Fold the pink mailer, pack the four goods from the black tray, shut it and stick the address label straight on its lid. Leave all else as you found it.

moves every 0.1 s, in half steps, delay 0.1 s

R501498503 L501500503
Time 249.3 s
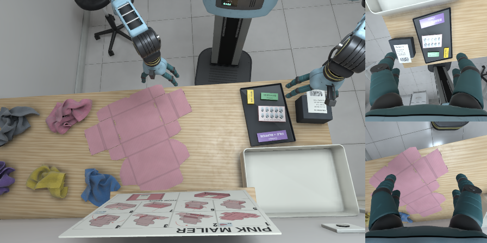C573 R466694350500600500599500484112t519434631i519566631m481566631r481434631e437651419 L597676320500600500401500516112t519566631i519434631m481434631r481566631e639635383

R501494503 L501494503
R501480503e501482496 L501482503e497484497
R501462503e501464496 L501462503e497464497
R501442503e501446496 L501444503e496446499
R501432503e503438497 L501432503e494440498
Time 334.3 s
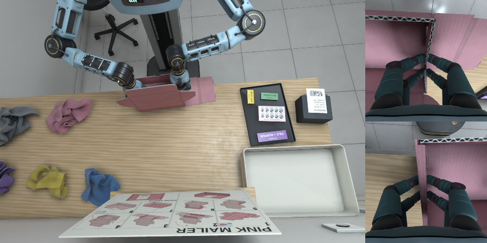C573 R430742353499600499600501508003t518487627i519506626m481506626r481488627e361685387 L484739357503598479599500513000t518505629i519493626m481493631r481505629e555678392

hold
hold
Rt500512495i500482489m500481489r500521489 Lt501484491i500520489m500527483r500475484
Rt500501499i500498499m500498499r500502499 Lt500498499i500502499m500503499r500497499
Rt500498500i500502500m500502500r500498500 Lt500502500i500498500m500498500r500502500
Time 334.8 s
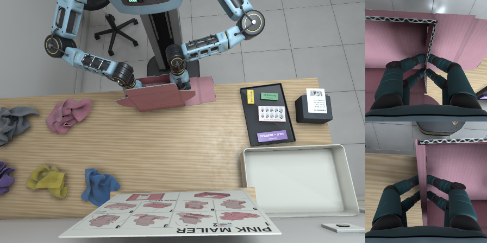C573 R430742353499600499600501508003t518487627i519506626m481507626r481487627e362685387 L484739357502598479599500513000t518505629i519493626m481493631r481505629e554678392

Rt500496500i500504500m500504500r500496500 Lt500504500i500496500m500496500r500504500
Rt500490502i500514502m500514502r500490501 Lt500508500i500492501m500491499r500509500
Rt500472504i500533504m500533504r500473503 L502504501501500498500t501510501i500487503m500490499r500511500
R499500504i500533504m500533504r500473503 Li500490504m500493500r500511501
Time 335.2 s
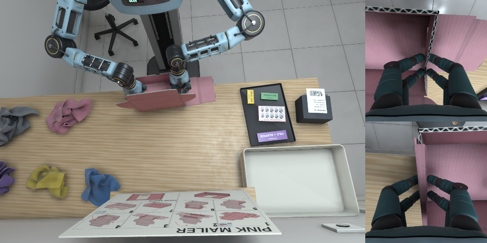C573 R430743353499600500600501508012t518482627i519511627m481511627r481483628e362686387 L484740357502598480599500513005t518510629i519489627m481489631r481510630e554679392

R499500504t500482501i500524502m500523502r500480502 Lt501505501i500496503r500509501
Rt500494500 Lt500502501i500501502r500507501
Ri500504500m500504500 Lr500500501
Lr500497501
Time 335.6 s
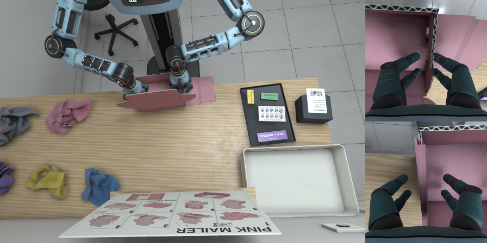C573 R429743353499600500600501508067t518457631i519541631m481541631r481459631e361686388 L484740357503598480599499513021t518518630i519481630m481482631r481521631e554679392

Lr500496500
Lr500496499
Lr500497499
hold
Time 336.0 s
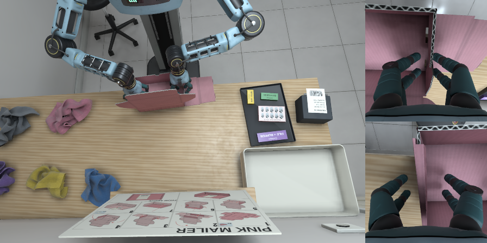C573 R429743353499600500600501508069t518457631i519543631m481543631r481458631e361686388 L484740357503598480599499513020t518518631i519482631m481482631r481519631e554679392

Lr500499500
hold
R504500501
R506502500
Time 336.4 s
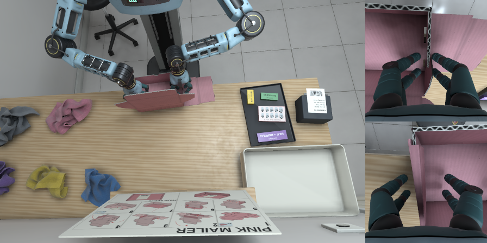C573 R429743353499600500600501508069t518457631i519543631m481543631r481458631e361686388 L484740357503598480599499513020t518518631i519482631m481482631r481518631e554679392

R509502499499500502500
R510502497
R512502498499498502500
R512502496499498502500
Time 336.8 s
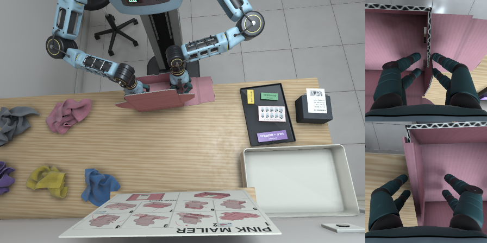C573 R431743352499600500600501508069t518457631i519543631m481543631r481458631e363686387 L484740357503598480599499513020t518518631i519482631m481482631r481518631e554679392

R514504497500498504500
R512504496
R513504499
R512504498499500502500
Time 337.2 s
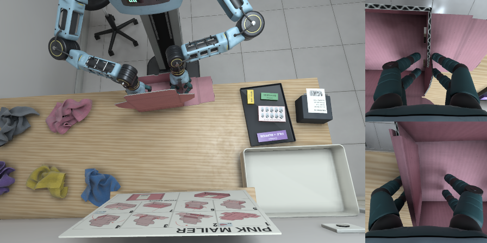C573 R433744352497600500600503509069t518457631i519543631m481543631r481458631e366686385 L484740357503598480599499513020t518518631i519482631m481482631r481518631e554679392

R512504498499500504500
R512502498
R510502497
R507504499 L499496502
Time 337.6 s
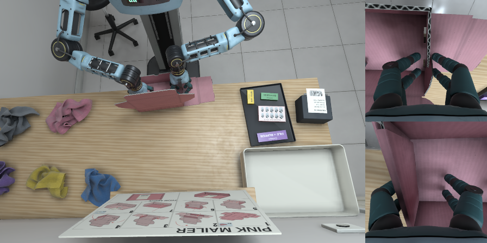C573 R435745351495600500599505509069t518457631i519543631m481543631r481458631e369687384 L484740357503598480599499513020t518518631i519482631m481482631r481518631e554679392

R504510500 L499488502
R503518503 L499468502503502503500e506484496
R501524503 L501438503508502507500e513468494
R501524503 L507418503516506519500
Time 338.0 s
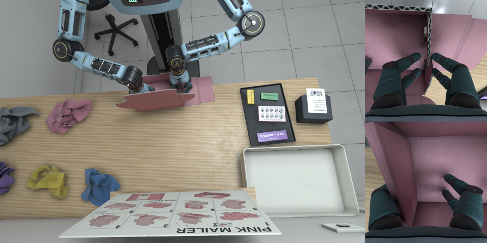C573 R436746351495600499599505509070t518457631i519543631m481543631r481457631e370688384 L484737357502598481599500513020t518518631i519482631m481482631r481519631e555676392

L519420506526510538500
R501518503r500501501 L537440504528512559500
L558466500520510573500
R501518503500500500500 L572488497508506581500
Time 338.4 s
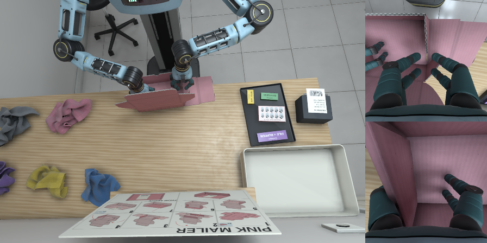C573 R436747351495600499599505509071t518456631i519543631m481543631r481455631e370688384 L487726358480598494598520509020t518518631i519482631m481482631r481518631e566671401

Rt500502501i500501501r500503501 L581502496499502584500
Rt501503501 L584512491492500583500
L582524479491498582500
Rr500504501 L576540462490496578500
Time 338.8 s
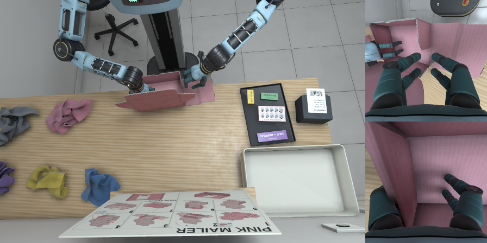C573 R435747351495600499599505509071t519456631i519543631m481543631r481455631e370688384 L498726358439579497579561507020t518518631i519482631m481482631r481518631e577666421

Rt500503501 L563562441490494574500
Rr500504500 L531574428497494566500
L484572427509494553500
Rt499502500i500499500m500498500r500502500 L439554454517496537500e440580439
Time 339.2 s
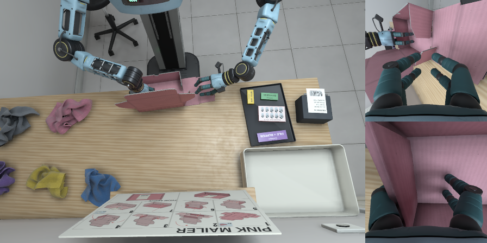C573 R435747351495600499599505509071t519456631i519543631m481543631r481457631e370688384 L506734349413548493548588506020t518518631i519482631m481482631r481518631e572678418

Rt500504500i500493500m500493500r500505500 L407528506516498519500e467542474
Rt500506500i500490500m500490500r500508500 L387508539510496508500e493514501
L377498539504490501500e499508508
Rt500504500i500493500m500496500r500505500 L376498515501482498500
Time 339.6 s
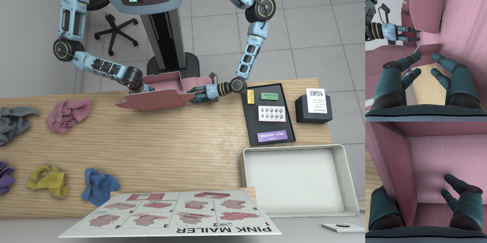C573 R435747351495600499599505509068t519457631i519542631m481539631r481458631e370688384 L494739348407538495537592513020t518518631i519482631m481482631r481518631e568683414

Rt500502500i500497500m500501500r500502500 L388500489501478496500
Rt500501500i500499500m500503500r500501500 L414502474501478498500m500498501
Rt500500501m500504500r500500501 L447502476m500498501
Ri500501500m500505500 L483502484m500498501
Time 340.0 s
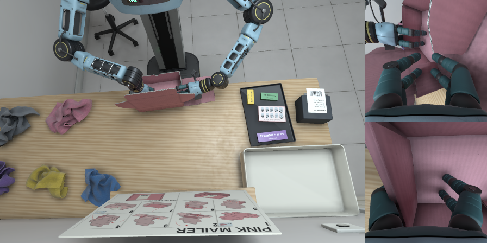C573 R435747351495600499599505509065t519458631i519539631m481535631r481458631e370688384 L474739347409539485536592518020t518518631i519482631m481483631r481518631e565687412

Rt500500501r500500501 L515500495496500499500
Rt500501500 L551500501494506500500
Rt500501500i500501501m500504501r500501500 L588498505490512498500m500498501
Ri500502501r500501500 L617498510487516501500e530474532
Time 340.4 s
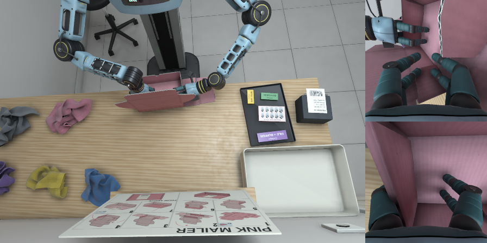C573 R436747351495600499599505509068t519456631i519539630m481537631r481456631e370688384 L476739346409539484536592517020t518518631i519482631m481482631r481518631e565687412

L633496519485516500500e533468535
Rm500504500 L638492532485508505500e537466552
Rr500501500 L631488555488496508500m500501499e543464580
L613486572490486513500e542462593
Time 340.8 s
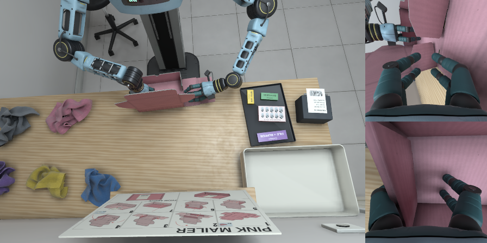C573 R436747351495600499599505509067t519456631i519539631m481537631r481456631e370688384 L498738350408537487536593507020t518518631i519482631m481481632r481518631e572681422

L586488576495482513500e536458588
Rt500501500 L561492572497482514500e527456571
L546494568497482512500e519464566
L531500573497484512500e510480577
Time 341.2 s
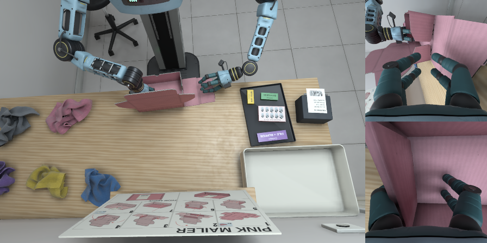C573 R436747351495600499599505509067t519455631i519539631m481540631r481455631e370688384 L512736361407530477529595507020t518518631i519482631m481482631r481518631e578674435

L519504581498484510500e501494589
L510510588496484509500e493500597
L505514599496482509500e483506612
L501516615496480511500e463518636
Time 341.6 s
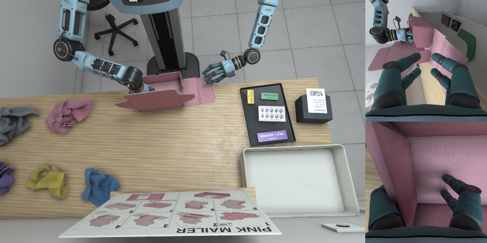C573 R436747351495600499599505509067t519455631i519539631m481540631r481455631e370688384 L515737374409525467523597508020t518518631i519482631m481482631r481518631e577673449

L502516617496478511500e447520647
L502514608496480509500e439516635
L502512581498486506500e447512599
hold
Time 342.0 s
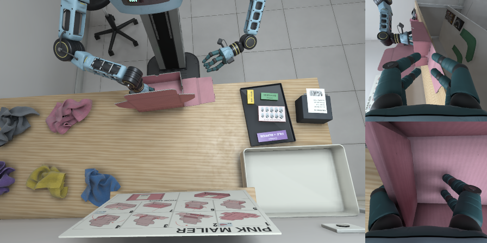C573 R436747351495600499600505509067t519455631i519539631m481540631r481455631e370688384 L516739391412519456517598508020t518518631i519482631m481482631r481518631e569676471

L499504519
hold
hold
hold
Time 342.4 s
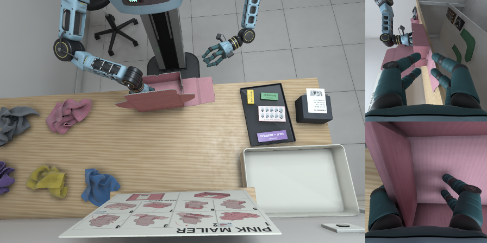C573 R436747351495600499599505509067t519455631i519539631m481540631r481455631e370688384 L516740395413518455516598508020t518518631i519482631m481482631r481518631e567676474

hold
hold
L499500497
L500502496
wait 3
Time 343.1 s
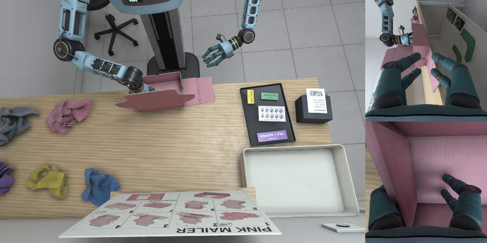C573 R436747351495600499599505509067t519455631i519539631m481540631r481455631e370688384 L516740395413518455516598508020t518518631i519482631m481482631r481518631e567677474

L499526497t500505500i500494500m500495500r500505500e484528502
L500550496t500513500i500487500m500487500r500513500e467556502
L500574494e451582500
R501520503 L499586493502500501500i500491500e444588490
L497592492e449584477
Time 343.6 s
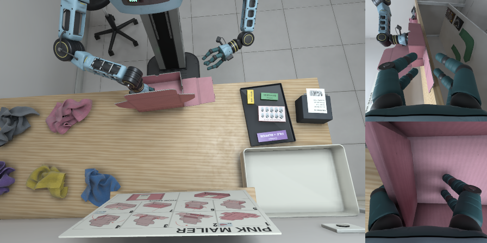C573 R436747351495600499599505509067t519455631i519539631m481540631r481455631e370688384 L516748394413517455516599508041t518529631i519472631m481471631r481528631e561688474

L497590486e460574465
L500576468e474562451
L505556446501500498500e485550440
L506532431e494538439
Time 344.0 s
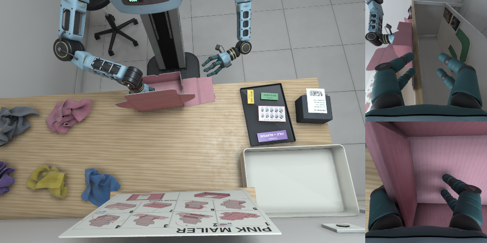C573 R436747351495600499600505509067t519455631i519539631m481540631r481455631e370688384 L516761392412516455514599508045t518531631i519470631m481469631r481531631e555697469

L507512429
L505500446
L503490465
L502470484
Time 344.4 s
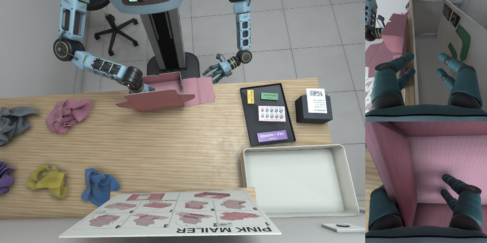C573 R436747351495600499600505509067t519455631i519539631m481540631r481455631e370688384 L517764381412517455515599508045t518531631i519469631m481469631r481531631e555702459

L500446494
L496422499500502500500
L490408498500508500500e540450525
L485410494499524502500e548454493
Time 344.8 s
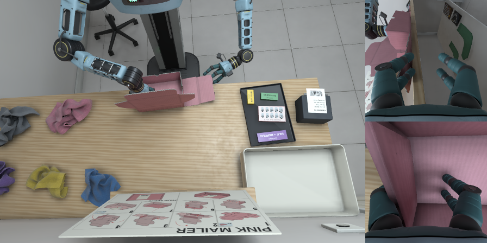C573 R436747351495600499600505509067t519455631i519539631m481540631r481455631e370688384 L517756380412518455516598508045t518531631i519469631m481469631r481531631e559697464

L482418491499542502500e551462458
L478426489499554502500e545476430
L475432488499560502500e537484418
L467436487500560500500
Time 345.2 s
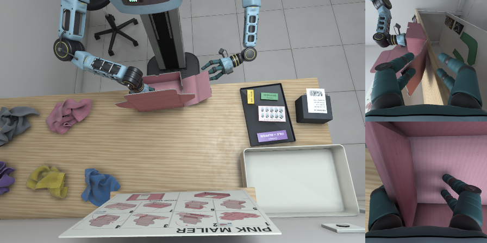C573 R436747351495600499600505509067t519455631i519539631m481540631r481455631e370688384 L514742379405518476517598505045t518531631i519469631m481470631r481531631e567691455

L462440482500556500500m500498501
L457446463500540500500
L454454443500520500500m500497501
L451460424500500500500
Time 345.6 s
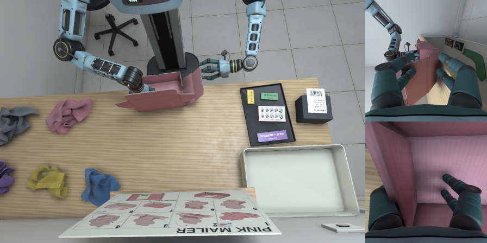C573 R436747351495600499599505509067t519455631i519539631m481540631r481455631e370688384 L507733376402517503517599500045t518531631i519469631m481470631r481531631e567693442

L449468417500486500500m500497500
L452474422500478500500
L458482433500476500500
L472488456m500498500
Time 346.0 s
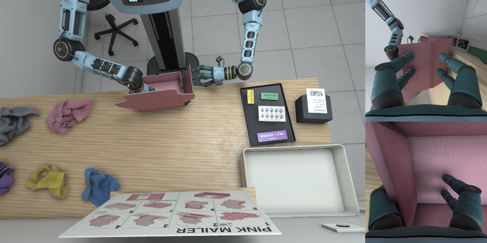C573 R436747351495600499599505509067t519455631i519539631m481540631r481455631e370688384 L499727363402517498517598501045t518531631i519469631m481468631r481531631e564697437

L486494477500488500500
L495498491m500499500
hold
hold
